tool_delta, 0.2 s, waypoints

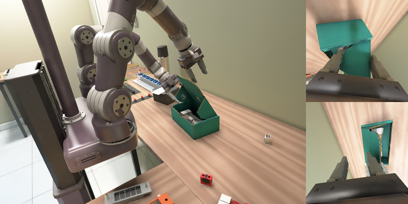R 166 308 850, 38 91 16, -84 41 -36, 52. L 102 456 968, 61 66 -44, 79 -50 35, 73. Base. Camera 1461, -6 44 90, 99 13 0

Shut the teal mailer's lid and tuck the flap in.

R500530504500501502500 L500500500500500500491 B500500500
